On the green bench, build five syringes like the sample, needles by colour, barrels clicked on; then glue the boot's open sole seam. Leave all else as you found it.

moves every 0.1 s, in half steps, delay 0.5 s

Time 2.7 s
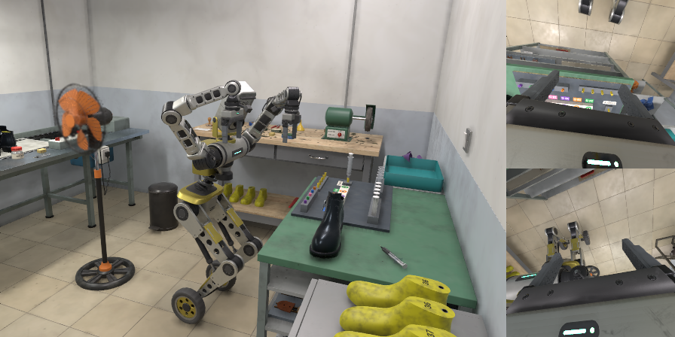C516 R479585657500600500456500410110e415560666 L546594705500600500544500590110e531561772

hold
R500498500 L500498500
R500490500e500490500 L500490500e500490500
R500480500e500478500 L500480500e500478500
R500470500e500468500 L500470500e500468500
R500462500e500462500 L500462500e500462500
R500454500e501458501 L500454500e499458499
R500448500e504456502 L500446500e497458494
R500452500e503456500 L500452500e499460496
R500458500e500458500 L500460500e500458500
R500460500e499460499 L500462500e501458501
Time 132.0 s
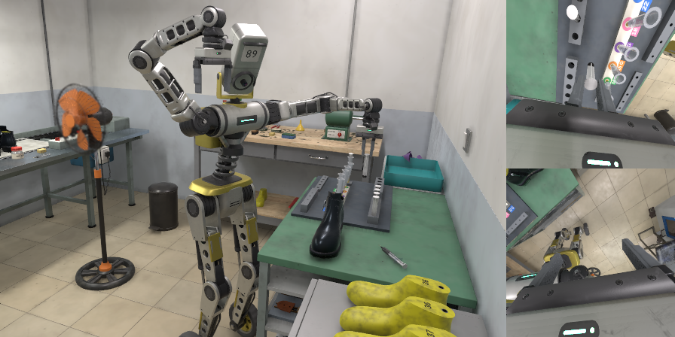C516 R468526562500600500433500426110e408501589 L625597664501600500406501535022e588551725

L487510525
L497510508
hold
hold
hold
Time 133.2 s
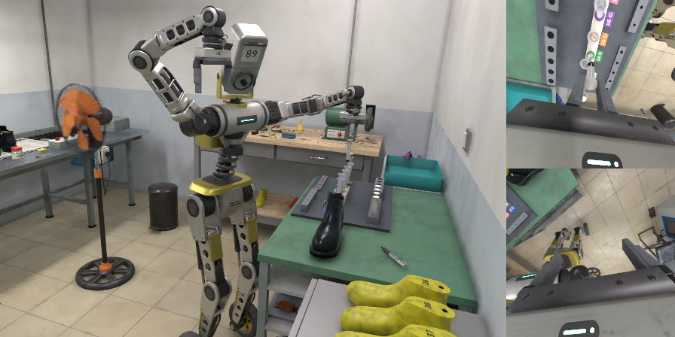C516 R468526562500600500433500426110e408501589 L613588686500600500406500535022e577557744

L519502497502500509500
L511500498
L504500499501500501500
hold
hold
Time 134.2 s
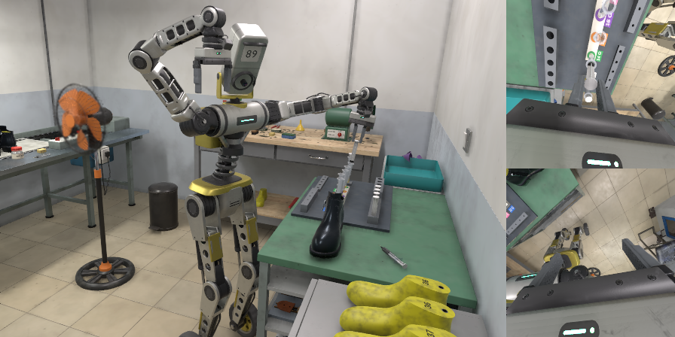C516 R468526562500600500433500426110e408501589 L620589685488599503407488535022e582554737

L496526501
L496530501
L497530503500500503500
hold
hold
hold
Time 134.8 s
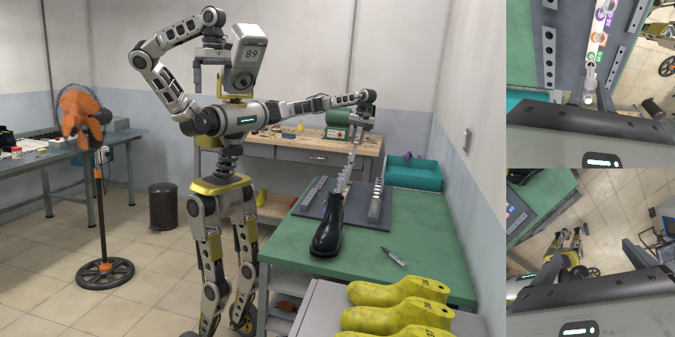C516 R468526562500600500433500426110e408501589 L620591685489599503407488535022e582554738

hold
L491520505500500494500
L483528505499500490500
L474536507498500486500
L471540510498498483500
L468544510497498481500
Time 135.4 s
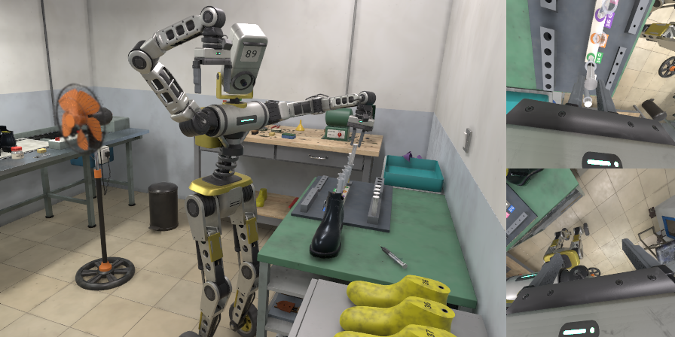C516 R468527562500600500433500426110e408502589 L619593685488599502407488535022e582555738

L470548508498500483500
L477554507499500487500
L488560505499500493500
L497562503499500496500
L503560503
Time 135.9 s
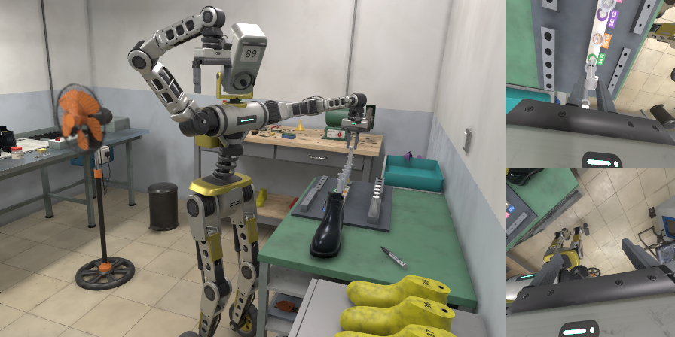C516 R468526562500600500433500426110e408501589 L614597686500600500406500535022e577558745

L504554502
L506546500501500501500
L503536503
L501528504
L498510507
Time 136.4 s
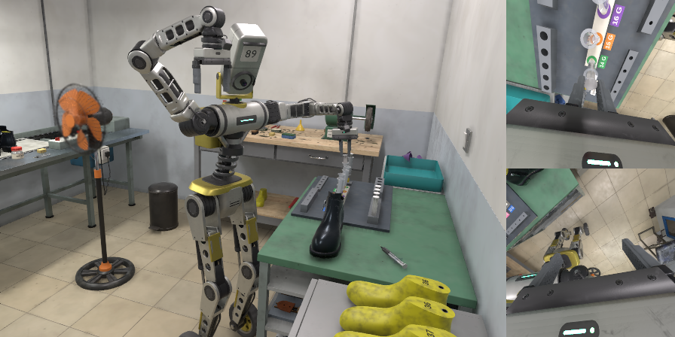C516 R468526562500600500433500426110e408501589 L610608687512599498407512535022e570562751

L497492505
L496488504
hold
hold
hold
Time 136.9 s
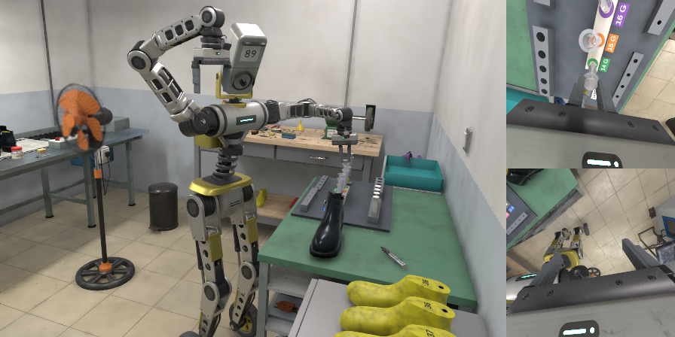C516 R467527562500600500433500426110e408501589 L610613686513599497407513535022e570562751

L503526500
L504548499
L501546501
L503540506
hold
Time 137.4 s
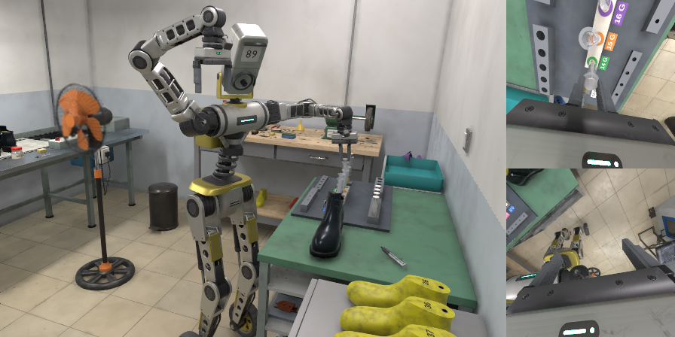C516 R468526562500600500433500426110e408501589 L610611687512599498407512535022e570562752

L500528508
L497506508
L495486507
L497480503
hold
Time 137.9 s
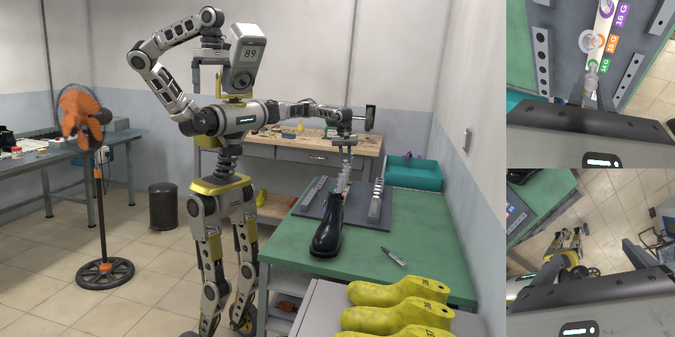C516 R467527562500600500433500426110e408501589 L610614686513599497407514535023e570562751

hold
hold
hold
L499500501
L499506501
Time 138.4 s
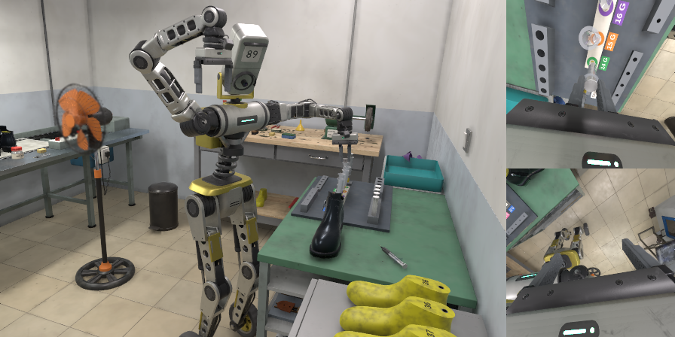C516 R468526562500600500433500426110e408502589 L610612687512599498407512535022e570562752

L503534500
L506560500
L503554503
L503546506
hold
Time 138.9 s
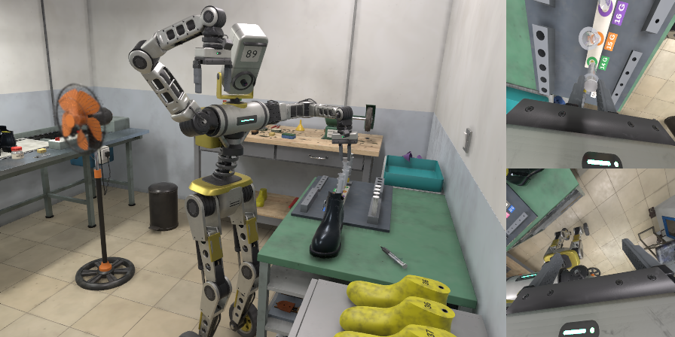C516 R468526562500600500433500426110e408501589 L610611687512599498407512535022e570562752

L505542506
L501518507
L500494508
L500492506
L499494501
